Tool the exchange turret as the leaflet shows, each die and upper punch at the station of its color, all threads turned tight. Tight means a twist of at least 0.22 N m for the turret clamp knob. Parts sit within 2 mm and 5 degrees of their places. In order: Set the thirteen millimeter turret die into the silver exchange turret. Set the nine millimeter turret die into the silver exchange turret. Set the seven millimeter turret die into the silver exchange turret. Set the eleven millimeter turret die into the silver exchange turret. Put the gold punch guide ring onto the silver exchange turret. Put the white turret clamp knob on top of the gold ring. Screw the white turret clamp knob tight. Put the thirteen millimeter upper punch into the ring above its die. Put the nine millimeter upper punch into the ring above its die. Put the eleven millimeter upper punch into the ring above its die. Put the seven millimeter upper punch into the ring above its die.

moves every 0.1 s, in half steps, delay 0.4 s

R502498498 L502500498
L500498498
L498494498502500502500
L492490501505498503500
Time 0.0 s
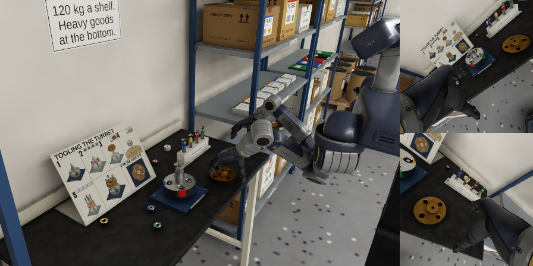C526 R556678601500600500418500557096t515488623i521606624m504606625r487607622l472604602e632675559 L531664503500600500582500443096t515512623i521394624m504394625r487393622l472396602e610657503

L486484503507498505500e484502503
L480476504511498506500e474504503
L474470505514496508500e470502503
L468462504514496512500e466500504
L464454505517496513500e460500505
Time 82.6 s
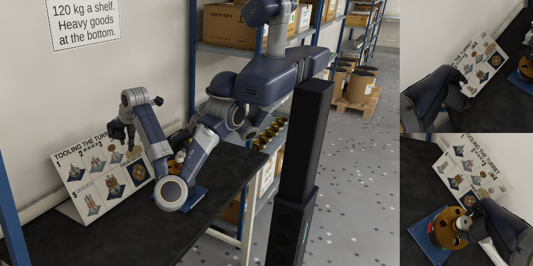C526 R483676552501600501400501499025t516519625i516573626m506544565r490541557l478541552e560661599 L439638508500600500564500423024t515481625i515426625m506457574r490460566l479461560e484638438

R502498500498398500500r500500502l501499503
R504498499498400500500r500500502
R504496499498400500500r500500502
R504496499498400500500l500500501
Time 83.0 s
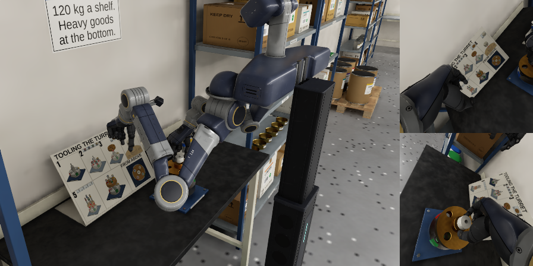C526 R483676552500600501428501430024t515520625i515573626m506544572r490540563l479538557e559654611 L439638508500600500564500423024t515481625i515426625m506457574r490460566l479461560e484638438

R504498497498400500500r500500501
R504498499498400500500
R502498500498408500500
R502498500498420500500e437450465
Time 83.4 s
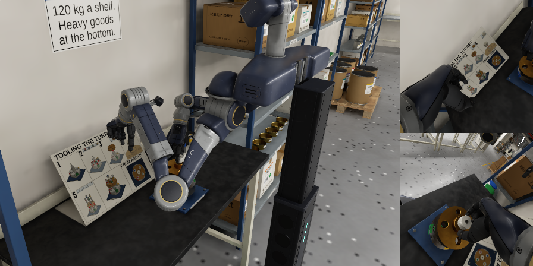C526 R483676552500600501486501401024t515520625i515574626m506543574r490540565l479539558e549646615 L439638508500600500564500423024t515481625i515426625m506457574r490460566l479461560e484638438

R504498499500446502500
R504498501500476502500
hold
hold
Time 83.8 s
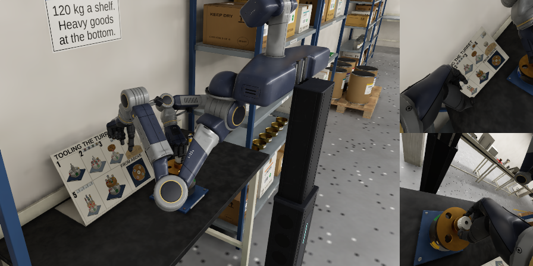C526 R483676552500600500554499416024t515520625i515574626m506543574r490540566l479538559e533635610 L439638507500600500564500423024t515481625i515426625m506457574r490460566l479461560e484638438

Rt500503500i500498500
R502500500t500507500i500494500
R502500500502502500500
Rt500502500i500494500
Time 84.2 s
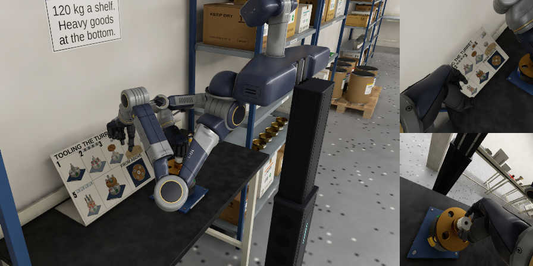C526 R483675552500600499568500427024t515520625i515574626m506543574r490540566l479538559e527631606 L439638508500600500564500423024t515481625i515426625m506457574r490460566l479461560e485638438

R504500499500506500500t500505499i501496499
R504500499498524500500t500511497i501491497m500500498r500500499l500501499
R502500502500546500500t501517495i502487496m500500497r500500497l501500497
R502500502500574500500t502518495i502486496m500500497l501501497
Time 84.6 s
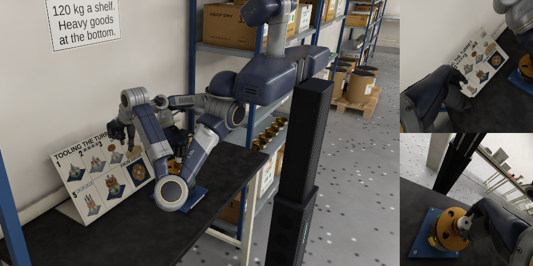C526 R483675552500600500568500426019t515523625i515570626m506543574r490540566l479538559e527631606 L439638508500600500564500423024t515481625i515426625m506457574r490460566l479461560e485638438

R502498502500596500500t502516496m500500497r500500497e574548539
R502498502500606500500m500500497r500500497l501500498
R502498502500608500500m500500497l500500498
R502498502500608500500m500500497r500500497l500500498
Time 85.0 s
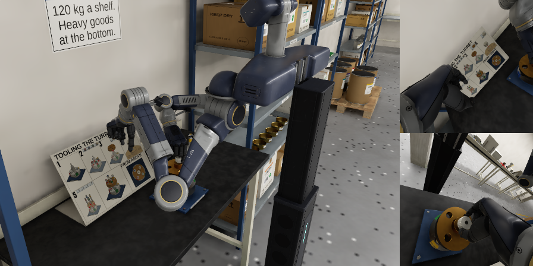C526 R483676552500600500547500412017t515525624i516569625m507543572r490540564l479539557e531634609 L439638508500600500564500423024t515481625i515426625m506457574r490460566l479461560e485638438

R502498502500608500500
R500498502500608500500t503515497m500500497r500501497l500501498
R501498504500608500500
R503498504500608500500
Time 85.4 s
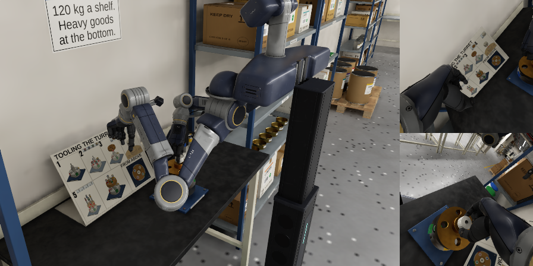C526 R483676552500600500470500405016t515525624i516570625m507543568r490540561l479539554e548646615 L439638507500600500564500423024t515481625i515426625m506457574r490460566l479461560e485638438

R503500504502608498500t501515496m500501498r500501498l500501499e493524448
R503500504502608498500
R503500504502606500500
R503500506502594500500m500501499r499502499l500501499
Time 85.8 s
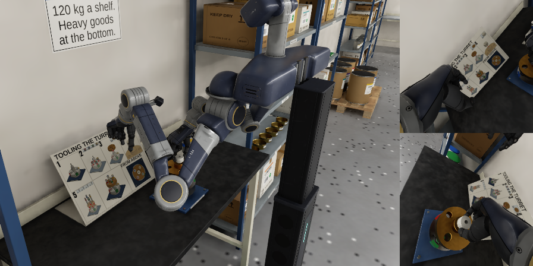C526 R483676552500600499410500456016t516525625i516570625m507544565r490541558l479540552e561657608 L439638507500600500564500423024t515481625i515426625m506457574r490460566l479461560e484638438

R503498506502578500500e443488466
R503498504502546500500
hold
R503498506500502500500
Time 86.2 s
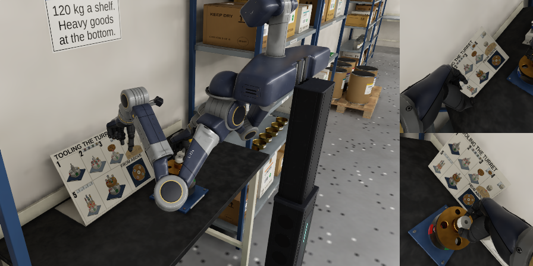C526 R483676551500600499405500532017t516525625i516570625m507545563r490542556l478541551e557661597 L439638507500600500564500423024t515481625i515426625m506457574r490460566l479461560e484638438

hold
R504498501
hold
hold
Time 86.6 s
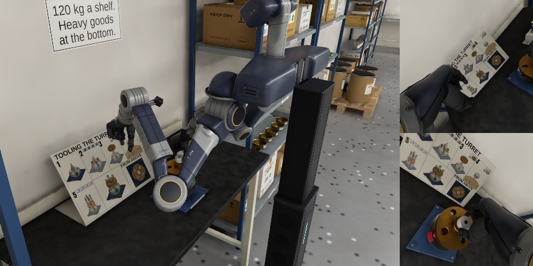C526 R483675552500600500418500558018t517525625i516569625m507545562r490543556l478542551e549659591 L439638507500600500564500423024t515481625i515426625m506457574r490460566l479461560e484638438

hold
R504498501500500500500
hold
hold
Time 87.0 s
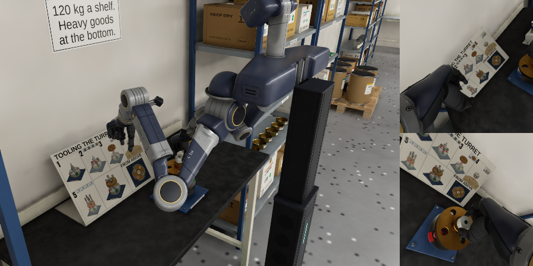C526 R483675552500600500419500558018t517525625i516569625m507545562r490543556l478542551e549659591 L439638508500600500564500423024t515481625i515426625m506457574r490460566l479461560e484638438

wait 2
R503500504t500507499i500493499
R503500506500492500500t500499500i500501500
R503500504500474500500t500499500i500502500
R503500504500452500500t499498500i500503500
R502500502498424500500t499498500i500503500
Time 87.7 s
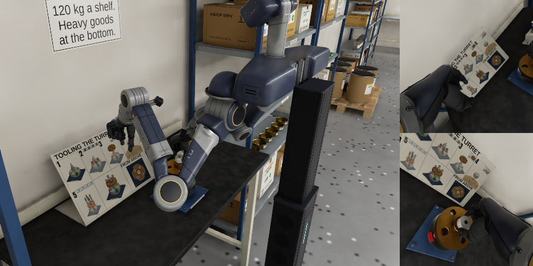C526 R483676552500600500419500558018t517524625i516569625m507545562r490543556l478542551e549659591 L439638507500600500564500423024t515481625i515426625m506457574r490460566l479461560e484638438

R502498500498404500500i500502500e554502549
R502498500498394502500i500499500
R502496500498392502500t499498500i499500500m500499505r500498504l500498504
R502498498498392502500m500498507l500499503
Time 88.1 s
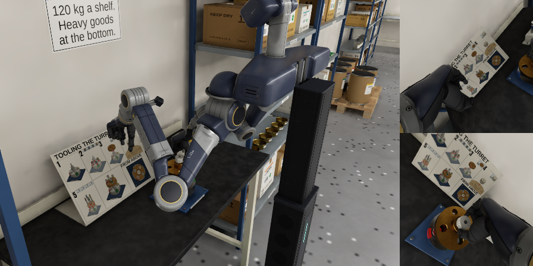C526 R483676552500600500407500536022t517522625i516572625m507545562r490543556l478542551e553660594 L439638507500600500564500423024t515481625i515426625m506457574r490460566l479461560e484638438

R504498497498392502500m500499507r500499503l500499502
R504496499498392500500m500500504r500500502l501500502
R502496502498392500500m500500503r500500502
R502496500496392501500
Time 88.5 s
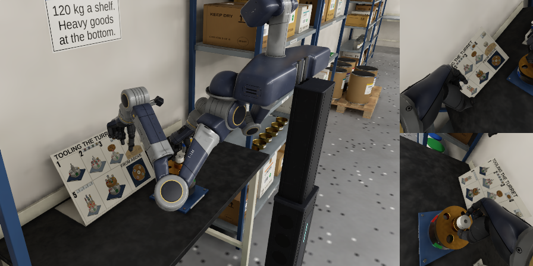C526 R483676552501600501409501460024t516520625i516573625m507544565r490542558l478541553e562659605 L439638508500600500564500423024t515481625i515426625m506457574r490460566l479461560e484638438

R504498497496392501500r500500502l500500502
R504498499498394500500r500500502
R504498499498396502500m500500501r500500502
R502496500498406502500m500500502r500500502l500500501e423446467
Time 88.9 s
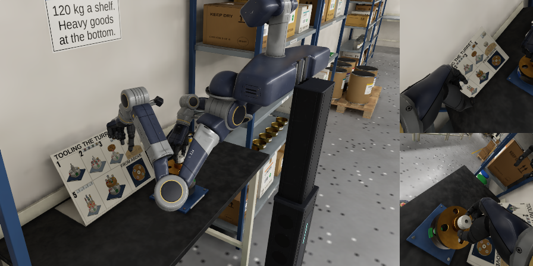C526 R483676552500600501466501406024t516519625i515574625m507544571r490541561l478541555e553648615 L439638508500600500564500423024t515481625i515426625m506457574r490460566l479461560e485638438

R504498499500424500500t499501499r500500502l500500501
R504498499500456500500
Rt499500500r500499501l501500501
Rr500499501
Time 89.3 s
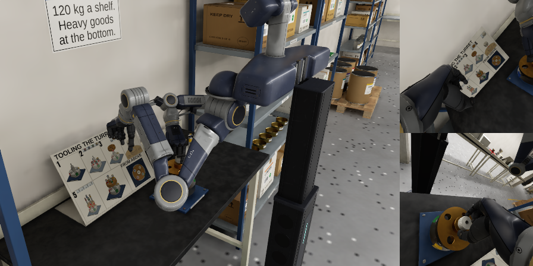C526 R483676552500600500543500410024t516519625i515573625m507543572r490541563l478540557e536637612 L439638508500600500564500423024t515481625i515426625m506457574r490460566l479461560e485638438

hold
R502500502l500499501
Rr500500501
Rt500506500i500495500
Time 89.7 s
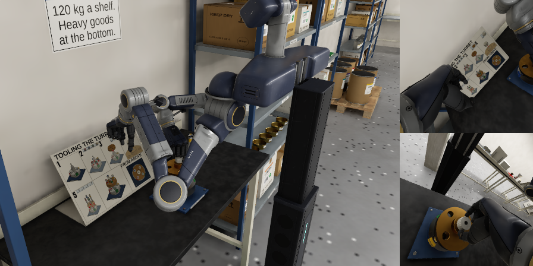C526 R483675552500600500566500425024t515520624i515573625m507543574r490541565l478540558e528631607 L439638507500600500564500423024t515481625i515426625m506457574r490460566l479461560e484638438

hold
Rt500506500i500495500
R502500500500502500500t500503499i500498499
R502500500500514500500t501508498i501493498m500500499r500500498l501500499
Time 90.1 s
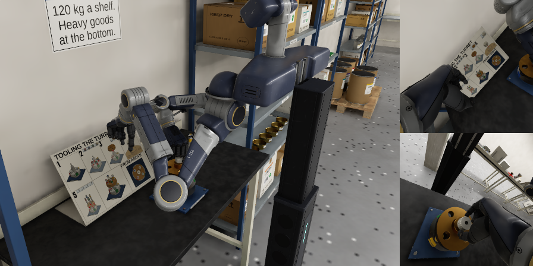C526 R483676552500600500566500425022t515521625i515572625m507543574r490540566l478539559e528631607 L439638508500600500564500423024t515481625i515426625m506457574r490460566l479461560e484638438

R504498499500534500500t501513497i502487497m500500497r500500497l501500497
R502498502500560500500t501515496i501486497e545526532
R502498502500584500500m500500497r500500497l501500497
R502498502500600500500t502515497i501487497m500500497r500500497
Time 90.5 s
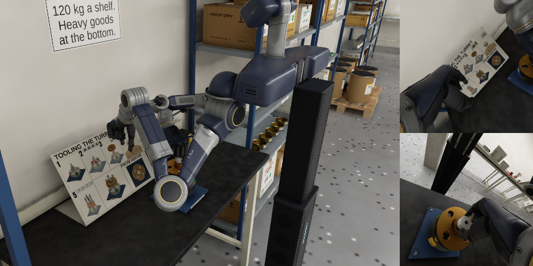C526 R483676552500600500562500422019t515523625i515570625m507543574r490540566l478539559e528632608 L439638508500600500564500423024t515481625i515426625m506457574r490460566l479461560e484638438

R502498502500606500500t502509498i501490498m500500497l501501498
R502498502500606500500t502505499i501494499m500500497r500500497l500500498e580548514
R500498502500604500500t502506499i501493499m500500497l500500498
R500498502500604500500t502508498i501491498m500500497r500501497l500500498
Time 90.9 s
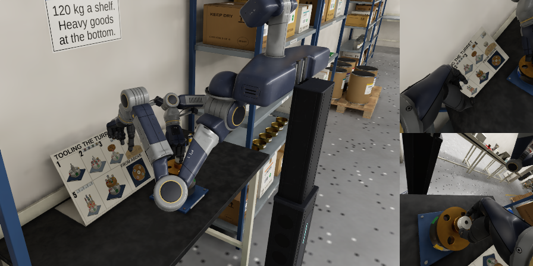C526 R483676552500600500519500402017t514524624i515570625m507544570r490540562l479539556e537637613 L439638508500600500564500423024t515481625i515426625m506457574r490460566l479461560e484638438

R502498502500606500500t501510498i501490498m500500497
R504498501500606500500t501511498i501489498m500501498r500501498l500501499
R502500502500606498500t501513497i501487497m500501498r500501498l500501499
R502500502502606498500t502514497i502486496
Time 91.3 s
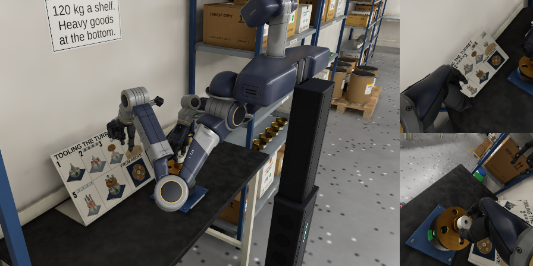C526 R483676552500600500443500418018t515524624i515570625m507544566r490540559l479540553e554648616 L439638507500600500564500423024t515481625i515426625m506457574r490460566l479461560e484638438

R503500504504606497500r500501499l500501499
R503500504502600500500r499501499
R505500503502588500500i501487497r499502499e443490458
R504500501502562500500t502513497i500489498
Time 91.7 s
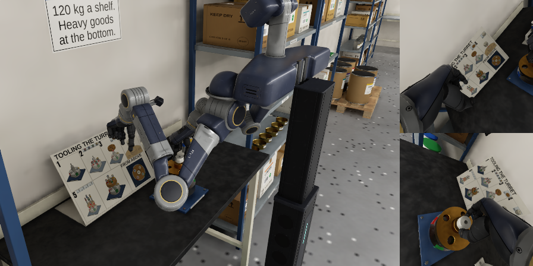C526 R483676552500600499400500493018t514524624i515569625m507545563r490542557l478541552e560659603 L439638507500600500564500423024t515481625i515426625m506457574r490460566l479461560e484638438

R502498502502528500500t502512498i500490498
hold
hold
Rt502513497
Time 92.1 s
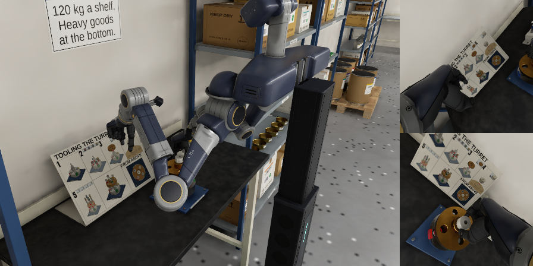C526 R483676552500600499413500549018t515524624i516568625m507545563r490543556l478542551e552659595 L439638507500600500564500423024t515481625i515426625m506457574r490460566l479461560e484638438

R502500502t501507499i501495499
Rt499500500i500499500
R502500502500488500500t500498500i500502500
R502500502500466500500t500497500i500503500
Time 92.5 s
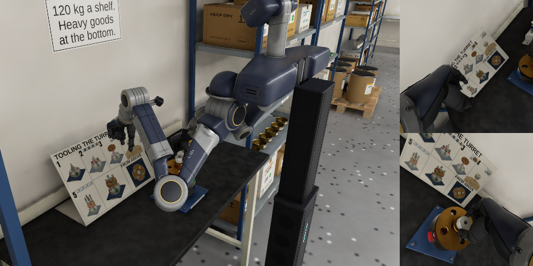C526 R483676552500600500417500555018t515523625i515568625m507545563r489543556l478542551e549659593 L439638508500600500564500423024t515481625i515426625m506457574r490460566l479461560e484638438

R504500501500440500500t500497500i500504500
R504500501500414500500e551504546
R504498499498400502500m500499503r500499502l500499501
R504496499498396502500t500500499m500499506r501496504l501497503
R502496498498394502500r500499505l500499504e506468564
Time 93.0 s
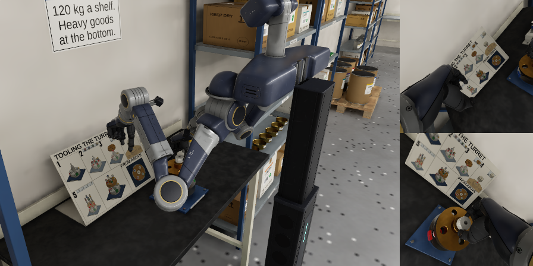C526 R482676552500600500408500540023t515520625i515571625m507545563r489543556l478542551e554660596 L439638507500600500564500423024t515481625i515426625m506457574r490460566l479461560e484638438

R502498498498394500500t500501500m500500506r500499503l501499503
R502498500498396500500m500500506r500500502l500501504
R502498500498396500500r500501503l501499504
R504498499498394500500r500501504l501499504
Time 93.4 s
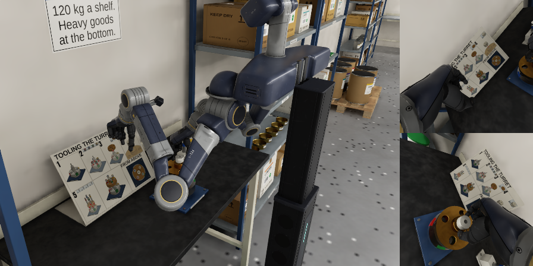C526 R483676552500600501403501477025t515519625i515573625m507544566r490542558l478540552e561658605 L439638508500600500564500423024t515481625i515426625m506457574r490460566l479461560e484638438

R504496497498394500500
R504498497498394500500r500500502l500500501
R504498499498394500500r500499501
R504498499498402500500
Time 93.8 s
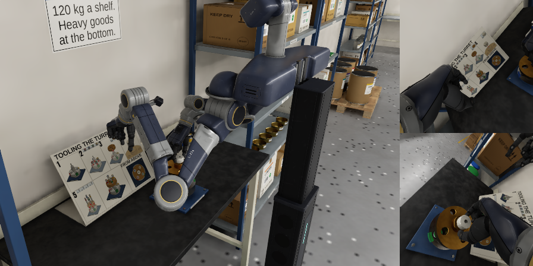C526 R483676552500600501448501415024t515519625i515573625m507543573r490541562l478540557e554648616 L439638508500600500564500423024t515481625i515426625m506457574r490460566l479461560e484638438

R504498499498414502500r500499501e432452462
R504498499500440502500
R504498499500474500500
R504500501500494500500
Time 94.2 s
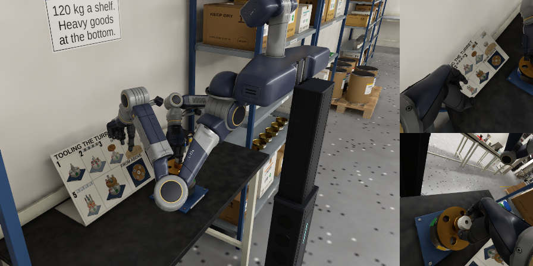C526 R483676552500600500525500403024t515520625i515574625m507543574r490541565l479539560e538637614 L439638508500600500564500423024t515481625i515426625m506457574r490460566l479461560e484638438

hold
hold
hold
Rt500505500i500496500
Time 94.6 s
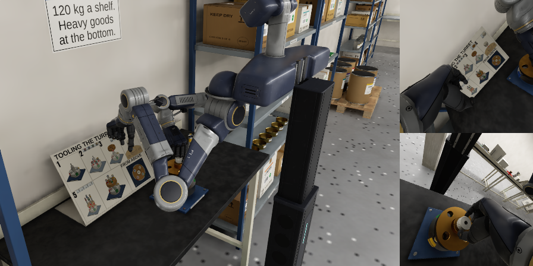C526 R483676551500600499565499424024t515520625i515574625m507543574r490540566l478539559e528630608 L439638507500600500564500423024t515481625i515426625m506457574r490460566l479461560e485638438

Rt500506500i500495500
R502500500500502500500i500495500
R504498499500506500500t500500499
R504498499500524500500t500506499i501494499r500500499
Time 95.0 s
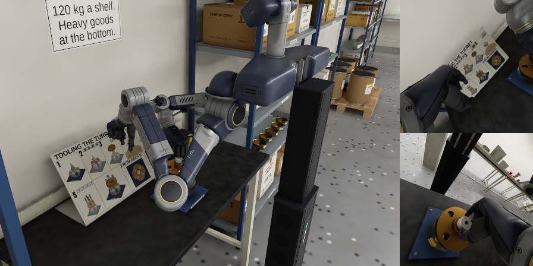C526 R483676552500600500565500424024t515520625i515573625m507543574r490540566l478539559e528630608 L439638508500600500564500423024t515481625i515426625m506457574r490460566l479461560e484638438

R502500500500546500500t500512497i501490497m500500497r500500497l501500498
R502498502500572500500t502517496i502486496e554534537
R502498502500592500500m500500497r500500497l501500497
R502498502500602500500m500500497r500500497
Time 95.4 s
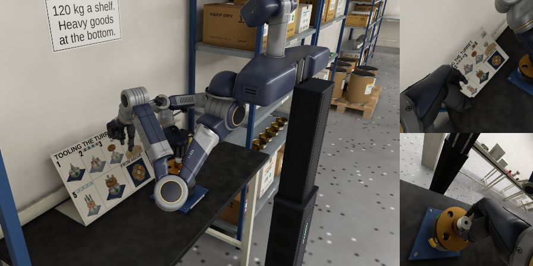C526 R483676552500600500561500421020t515522625i515570626m507543574r490540566l478539559e528630608 L439638508500600500564500423024t515481625i515426625m506457574r490460566l479461560e485638438

R502498502500604500500m500500497l501500497
R502498502500604500500t502513497i501487497m500500497r500500497e575544509
R502498502500604500500t502514497i501486497m500500497l500500498
R502498502500604500500m500500497r500501497l500500498
